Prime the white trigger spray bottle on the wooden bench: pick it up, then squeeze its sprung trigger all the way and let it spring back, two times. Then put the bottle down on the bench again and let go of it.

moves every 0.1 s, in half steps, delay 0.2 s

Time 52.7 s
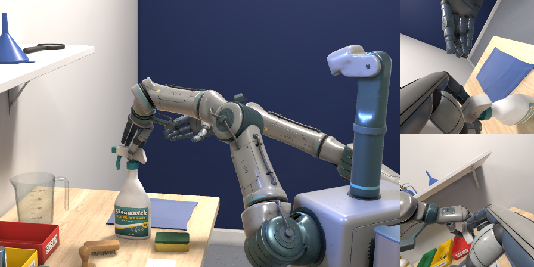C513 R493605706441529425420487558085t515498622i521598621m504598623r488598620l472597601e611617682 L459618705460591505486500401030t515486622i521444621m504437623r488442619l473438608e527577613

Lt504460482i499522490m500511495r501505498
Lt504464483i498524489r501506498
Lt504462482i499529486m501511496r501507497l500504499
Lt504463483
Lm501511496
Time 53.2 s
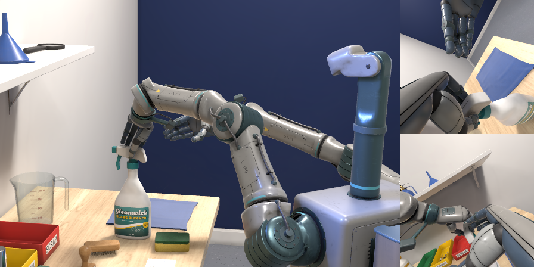C513 R493605706441529425420487558085t515498622i521598621m504598623r488598620l472597601e611617682 L459619705460591506486500401018t516475621i520442622m504442621r488443619l473442608e527577613

Lt504462482r501506498
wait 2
L502494499
L502482499
L503464497501506502500
L509446495501516502500
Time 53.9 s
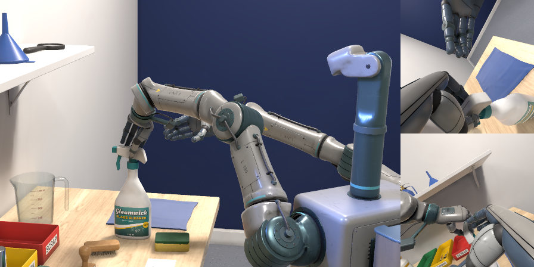C513 R493605706441529425420487558085t515498622i521598621m504598623r488598620l472597601e611617682 L459618705460592505486499401018t517476621i521443622m504443622r488444619l473446607e527577613

L518434488503524500500
L530428480502528499500t501461481
L543436473500530500500
L552452468500528500500e519468469
L560468466500528500500e528464464
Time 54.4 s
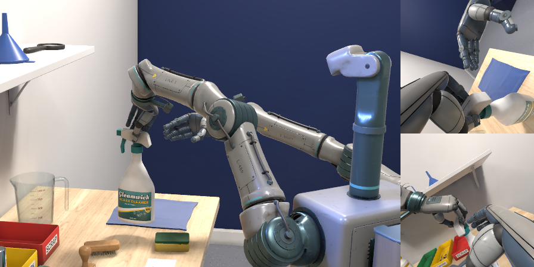C513 R493605706441529425420487558085t515498622i521598621m504598623r488598620l472597601e611617682 L463604703461591513467500406018t517476621i521443622m504444622r488445619l473446607e523574609

L563478464500530500500e527462460
L562488462500530497500
L556496465500528497500
R502500499 L544500472499526498500
L532500482499522498500
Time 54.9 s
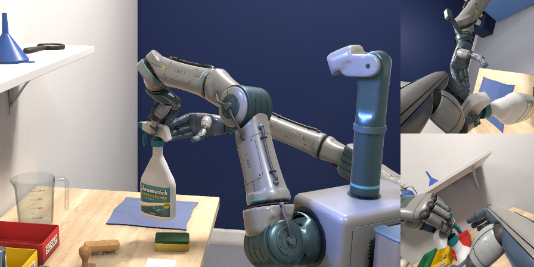C513 R493605706441529425420487558085t515498622i521598621m504598623r488598620l472597601e611617682 L479599694466591524443500418018t517476621i521443622m504444622r488445619l473446607e529564598

L520498489499514498500
L508498494500506500500t500461482
L503496497
hold
hold
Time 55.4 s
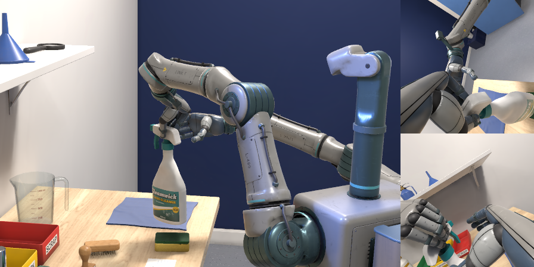C513 R493605706441529425420487558085t515498622i521598621m504598623r488598620l472597601e611617682 L485600690470591528432500427018t517476621i521443622m504443622r488445619l473446607e530561593

hold
hold
L505492496
hold
hold
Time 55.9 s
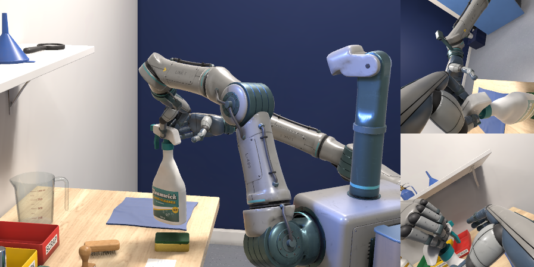C513 R493605706441529425420487558085t515498622i521598621m504598623r488598620l472597601e611617682 L485600691470591528432500427018t516476621i521443622m504443622r488444619l473446607e530561593

Lm501511495
hold
R498500494
R486506473502504499500
R472512453505506496500e510500502
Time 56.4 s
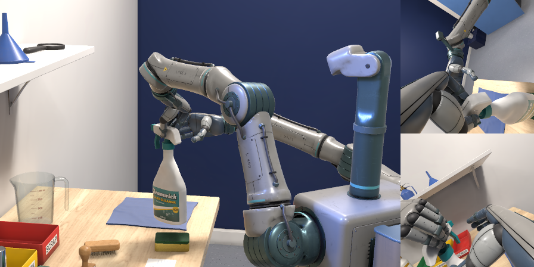C513 R493605706441529425420487558085t515498622i521598621m504598623r488598620l472597601e611617682 L485600690470591528432500427018t516476621i521443622m506443622r488444619l473446607e530561593

R466514445505506496500
R466514448505506496500t500504500i500495501m500495500r500496500l500498501
R472514459l501495502
R480510472m500495500r500496500l500499500
R491506486t500499500i500498501m500499500r500497500l500498501
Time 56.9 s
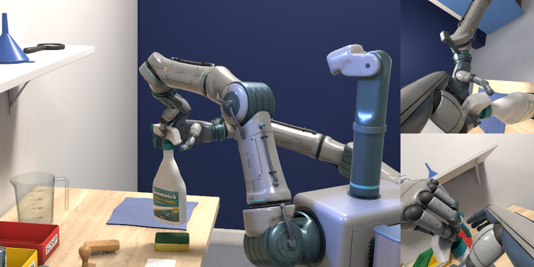C513 R484609694438534429422487562081t515499622i521595622m504595623r488596620l472596601e612616682 L485600690470591528432500427018t516476621i521443622m506443622r488444619l473446607e530561593

Rt500502500m500499500l500497501
Rl501496502
Rt500504500i500502500m500495500r500496500l501500500
Rt500504500l500501500 Lt500461482m499512494r500505498
Rt500504500m500495500r500496500l500497501
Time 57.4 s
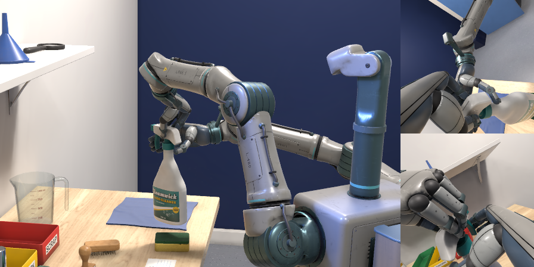C513 R482610692438534429422487562075t515502622i521593622m504592623r488592620l472591603e610616682 L485600690470591528432500427018t516476621i521443622m506443622r488444619l473446607e530561593

Rt500503500m500495500r500496500
Rt500503500m500495500r500496500
Rm500501500r500496500
Rt500502500m500501500r500496500
Rt500502500r500496500
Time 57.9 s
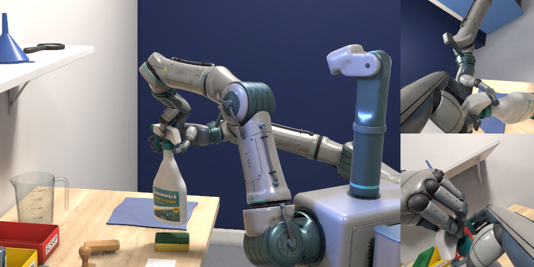C513 R482610692438534429422487562068t515507622i521595622m504586623r488586620l472589604e610616682 L485600690470591528432500427018t516476621i521443622m504444622r487444619l473446607e530561593

Rt500503500r500496500l500504499
Rt500504500i500497501m500498500r500503500
Rt501518498i499489502m500494500l500502499
Rt502533492i499480502m500489499l500499500
Rt503539487i499476501m500487498l500499500
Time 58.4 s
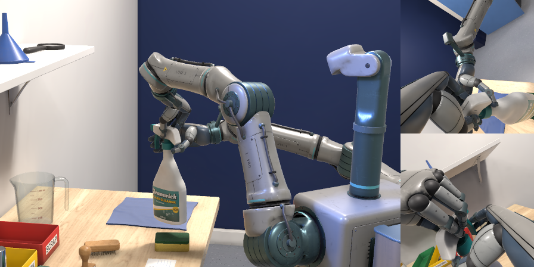C513 R482610692438534429422487562064t515512622i521594622m504587623r488583620l472592603e610616682 L485600690470591528432500427018t516476621i521443622m504444622r487444619l473446607e530561593

Rl500502499
R502498499t504538485i500475500m500489498r500495500l500504499
R503498497t506537485i500475499m500491498r500494500l500504499
R505498496i499474499r500494500
R505498496t505537484l500499500
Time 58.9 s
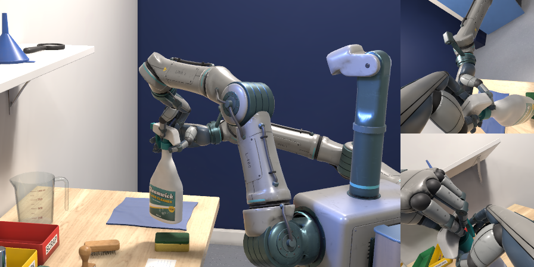C513 R482610692438534429422488562045t514521622i521587623m504576622r488583620l472594602e611616682 L485600691470591528432500427018t516476621i521443621m504444622r487445619l473446607e530561593

R505498496t505537483m501493499l500498501
hold
Ri500474499l500502499 Lt500461482i498527487m501512493r501504499
Rl500499500
hold
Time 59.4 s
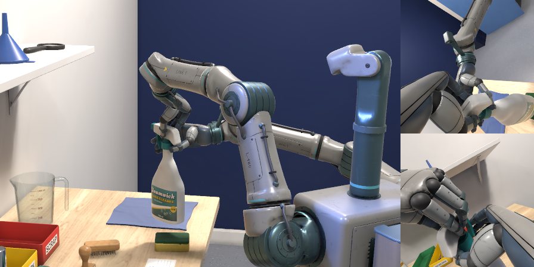C513 R483610692438534429422488562045t516521622i520587623m504576622r488579620l472593603e611615682 L485600690470591528432500427018t515476621i521444621m504444622r487444619l473446607e530561593

Rt502527490i500482500m500495499l500499501
R500498500t500508498i500495500m500499499
R497498503t500499500i500501500m500501500r500501500l500502499
Rt500497500i500503500m500503500r500504500l500504498
Rt500498500i500504500m501502500r500506500l500505498
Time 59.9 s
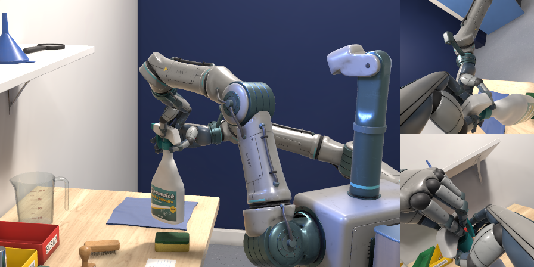C513 R483610692438534429422488562049t516519622i521588623m504578622r488579620l472593603e611615682 L485599690470591528432500427018t515476621i522444621m504444622r488444619l473446607e530561593

Rt499483499i500513496m501513500r500515500l500506497
Rt498482498i500515495m502514499l500505497
R502498499m501514499
Rt499497500i501500500m500504500l500501500
Rt500502501i500493503m500498501l500498501 Lt501461482r500506498
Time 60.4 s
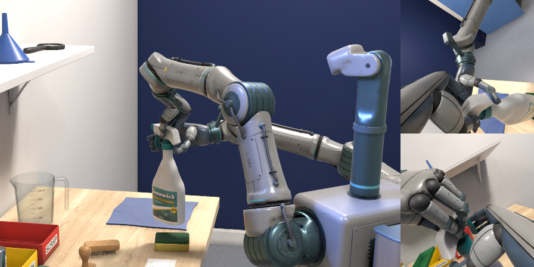C513 R482610692438534429422487562085t515500622i521604619m504595623r488594620l472601599e611615682 L485600690470591528432500427018t515477621i522444621m504444622r488444619l473446607e530561593

Ri500490504l500495503
Ri500492502l500494503
hold
hold
hold
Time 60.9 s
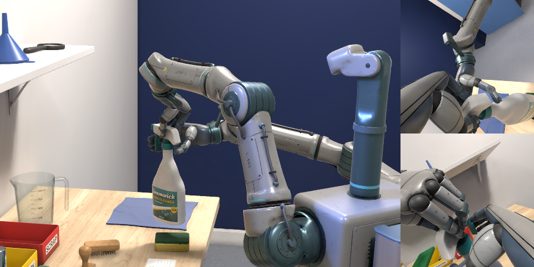C513 R482610692438534429422487562081t515500622i521596621m504596623r488595620l472596601e610616682 L485600690470591528432500427018t515477622i522444621m504444622r487444620l473446607e530561593

hold
Rt500504500i500485502m500496500r500496500
hold
Rt500504500i500493501
Rt500504500m500496500r500496500
Rt500504500m500496500
Rm500496500r500496500
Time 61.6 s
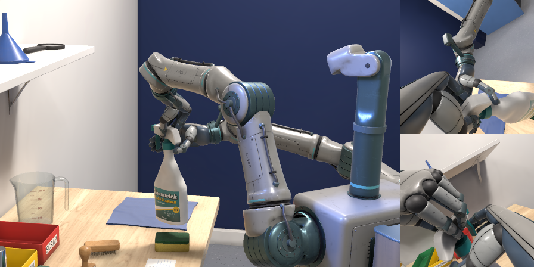C513 R482610693438534429423487562071t515503622i521587623m504592623r488591620l472595602e610616682 L485600690470591528432500427018t515477621i522444621m504444622r487444620l473446607e530561593

Rt500503500m500496500r500496500l500503499 L500494500500500500500
Rt500503500m500495500r500496500
Rt500503500m500495500r500496500 Lt502461482m501513493r501507497
Rm499499500r500496500
Rt500502500r500496500
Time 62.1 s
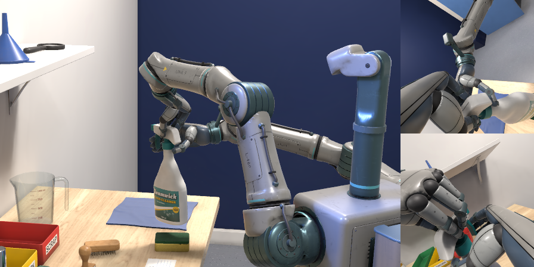C513 R482610692438534429423487562065t515508622i521589622m505586623r488586620l472597601e610616682 L485600690470591528432500427018t515477621i522444621m504444622r487444620l473446607e530561593

Rt500502500r500496500
Rt500502500i500494501m500498499
Rt501516498i499486501m500493499l500499500
Rt502532493i499477500m501489498l500499501 L500494497
Rt503541487i499471498m501486498
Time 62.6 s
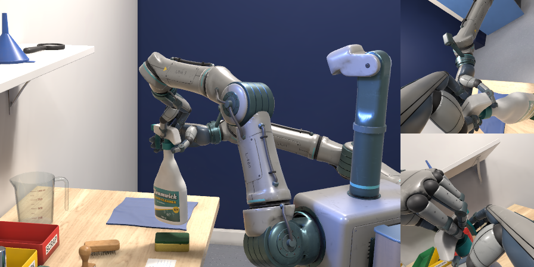C513 R482610692438534429423487562061t515511622i521589623m504586623r488580620l472597601e610616682 L485600690470591528432500427018t515477622i522444621m503444621r487444619l473446607e530561593

Rm501490498l500502499
R503498497t504538486i500472496m500492499r500497500l500499500
R506498495t505537485i499471495r500496500l500498501 Lr501505498
Rt505537485m500494499l500499500
R506498495m500493498l500502499
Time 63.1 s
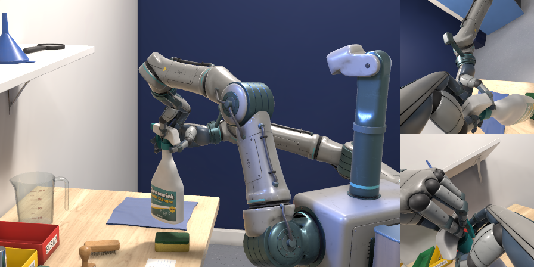C513 R482610692438534429422488562045t514519622i521583623m504575622r488579620l472597601e611615682 L485600690470591528432500427018t515477622i522444621m503444621r487445619l473446607e530561593

R505498496l500501500
Rl500503499
hold
Rl500499501
Rt502526491i500479498m500495499l500498501
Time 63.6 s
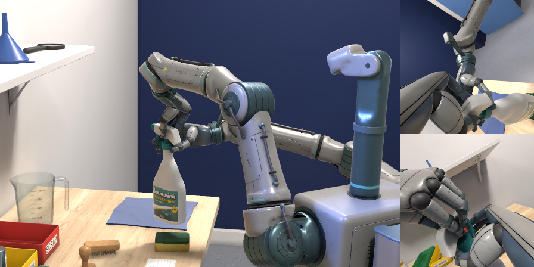C513 R483610692438534429422488562044t516520622i520583623m504575622r488576620l472597601e611615682 L485599690470591528431500427018t515477622i522444621m503444621r488444619l473446607e530561593

R499498498t501508498i500494500m500499500l500499500
R497498503t500499500i500501500m500501500r500501500l500502499
Rt500497500i500504500m500504500r500504500l500504498
R500498500t500496500i500504500m500503500r500507500l500504498
Rt499484499i500513497m501514499r500518500
Rt499482499i500513497m502515500
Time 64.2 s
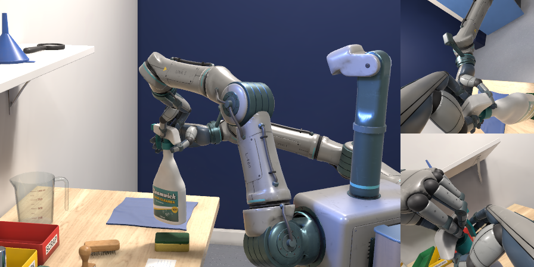C513 R482610692438534429422488562055t516514622i520588622m503582623r488577620l472599600e610615682 L485600690470591528432500427018t515477622i522444621m503444621r488444619l473446607e530561593

Rt499487499m502515499r500512499
Rt499497500i501499501m500504500
Rt500502500i501493502m500498500
Rm499496501
Rt500502500l500498501
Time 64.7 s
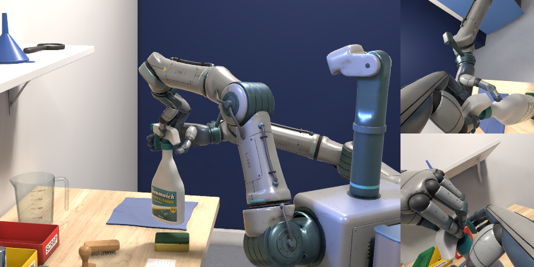C513 R482610692438534429422487562088t515497621i521602620m505599622r488595619l472601599e610615682 L485600690470591528432500427018t515477622i522444621m503444621r488444619l473446607e530561593

R504498502t500496500i500503499m500504500r500505500l500499500
R514492511l500498501
R529484526
R546478540m500501500
R560474552l500498501 L502494499500496500500
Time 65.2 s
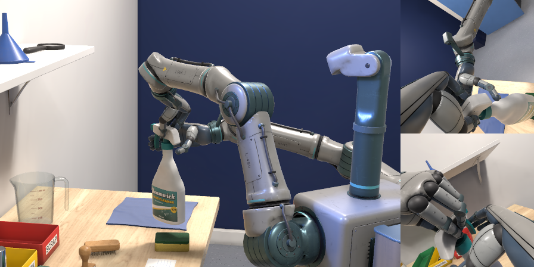C513 R483610693438534429422487562087t515497622i521598621m504599623r488600619l472600599e611615682 L485600690470591528432500427018t515477622i522444621m503444621r488444619l473446607e530561593

R570474551l500499501e544502510 L492492506500484500500
R575478545e550506511 L477490516501474502500
R577484535500500500500e556504511 L459490526500468503500
R577488525 L444494533498466501500m502514492
R560496513 L438502535500466500500
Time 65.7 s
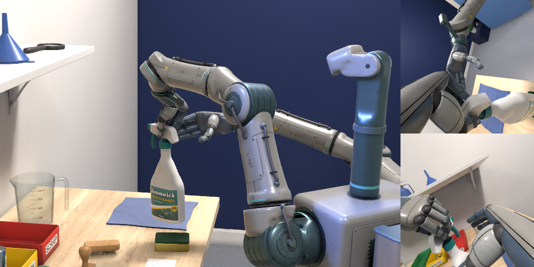C513 R500604706438534429423487562089t515495622i521599620m504600623r488601619l472598600e622615685 L482599692468591525440500420018t515477622i522444621m503444621r488444619l473446607e531562595

R538500502 L440510534501466502500m501513493
R517500496 L444522530501466502500m498511494
R506498498 L452534526501468502500
L462546520500470503500
L476550515500474503500e516524529
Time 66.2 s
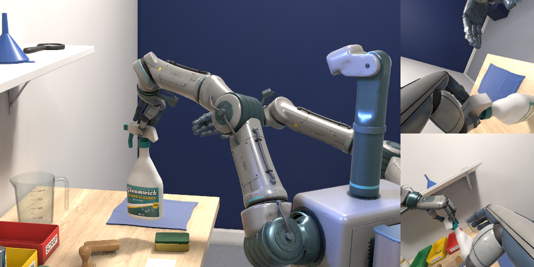C513 R513603709437534430423487562089t515495622i521599620m504600623r488601619l472598600e634616686 L466602701462592513468500405018t515477622i522445621m507444621r488444619l473446607e526571607

L488546507m500512493e516514520
L496536501501496502500e509506508
L500524497
L503514497
L503504497
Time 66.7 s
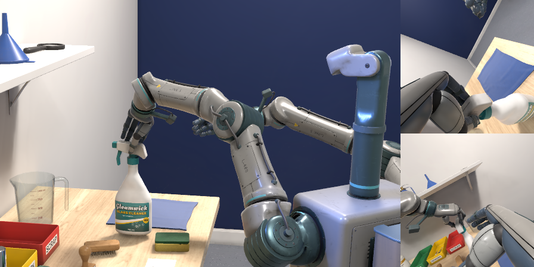C513 R513603710438534429423487562089t515495622i521599620m504600623r488601619l472598600e633616686 L459616705460591506486500401018t515477622i522444621m505444621r488444619l473446607e527577613

hold
hold
R502500499
L499502498t501470490i498519492m500509496r500504499l500501500
Lt500491498i499506498m500503499r500501500l500500501
Lt500501500i500499500m500499500r500499500l500499500
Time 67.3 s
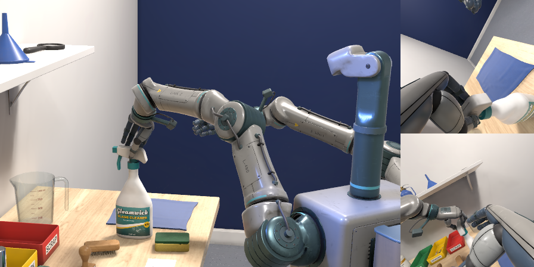C513 R513603709438534429423487562089t515495622i521599620m504600623r488601619l472598600e633616686 L459618705459591506486500401018t515477622i522444621m505444621r488444619l473446607e528577613

Lt500503499i500497501m500496500r500496500l500497500
Lt500504499i500494501m500494500r500492500l499494500
Lt500510499i500480501m500483500r500483500l498484501
Lt500504500i500479500m499483501r500487500l498482500
Lt500500501r500490500l500486500
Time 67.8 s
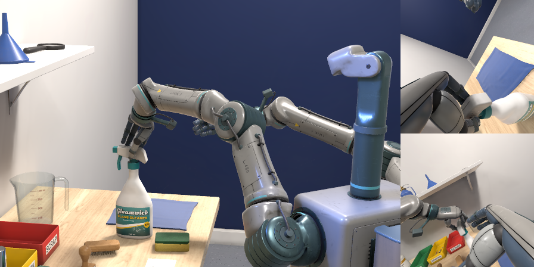C513 R513603709438534429423487562089t515495622i521599620m504600623r488601619l472598600e633616686 L459618705459591506486500401025t515480621i522440622m505440621r487440619l473444607e528577613

L502496499t500502501i499490499m499488501r500488500l501486498
L509480498t500510501i499488500m499485501r500484500l500485497
L517458499i500492500r500485500l501487497
L527436499i500494500m500493500l500490497
L533420496
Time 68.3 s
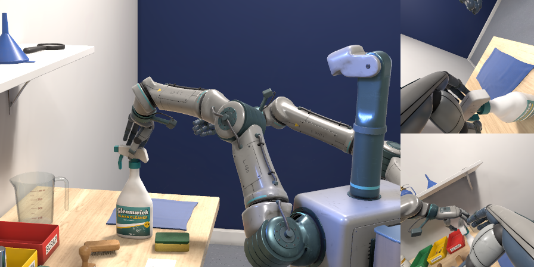C513 R513603709438534429423487562089t515495622i521599620m504600623r488601619l472598600e633616686 L460617705460591506486500401057t515488622i521416623m504417623r487418620l472419606e528576613

L535414495i500499500
L530418496
L523432497
L516454497l500501500
L507476499
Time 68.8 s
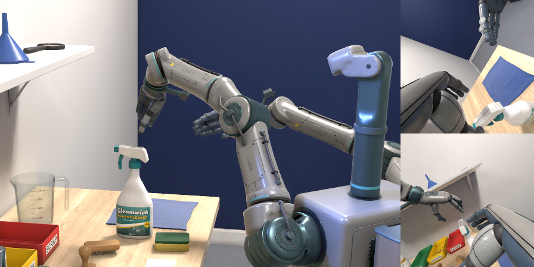C513 R513603709438534429423487562089t515495622i521599620m504600623r488601619l472598600e633616686 L468596704459591506486500401070t515495622i521410623m504410623r487410620l472409603e530573610

Ll501501501
Ll501501501
hold
Ll500499500
hold
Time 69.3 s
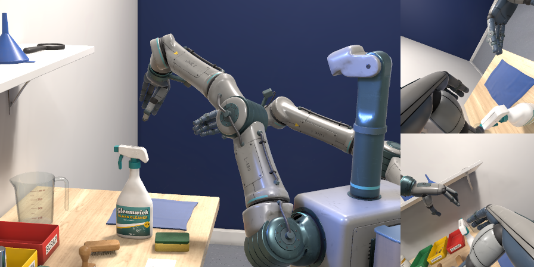C513 R513603709438534429423487562089t515495622i521599620m504600623r488601619l472598600e633616686 L470590703460591506486500401070t515495622i521410623m504410623r487410620l473410604e528573610

L498500501
hold
L498502501
hold
hold
hold
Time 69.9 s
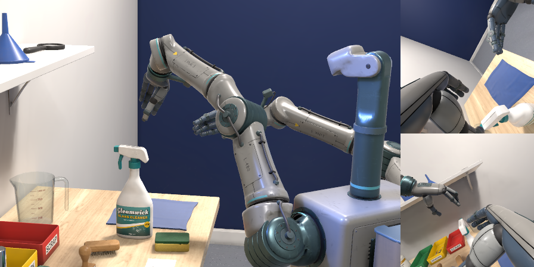C513 R513603709438534429423487562089t515495622i521599620m504600623r488601619l472598600e633616686 L470590703460591506486500401070t515495622i521410623m504410623r487410620l473409604e528574610

hold
hold
hold
hold
hold
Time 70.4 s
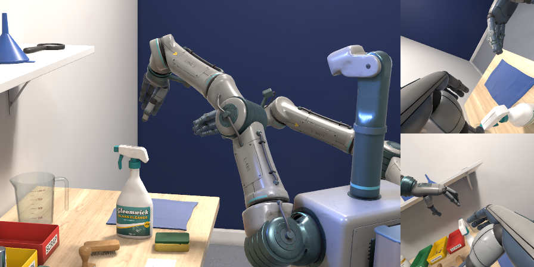C513 R513603709438534429423487562089t515495622i521599620m504600623r488601619l472598600e633616686 L470590703460591506486500401070t515495622i521410623m504410623r487410620l473409604e528574610

hold
hold
hold
hold
hold
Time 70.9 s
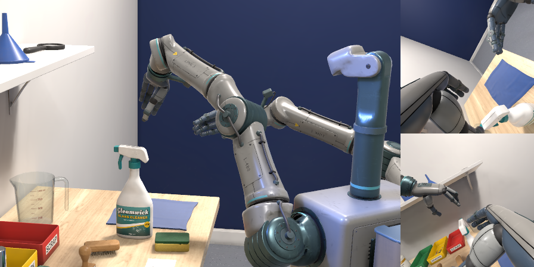C513 R513603709438534429423487562089t515495622i521599620m504600623r488601619l472598600e633616686 L470590703460591506486500401070t515495622i521410623m504410623r487410620l473409604e528574610

done
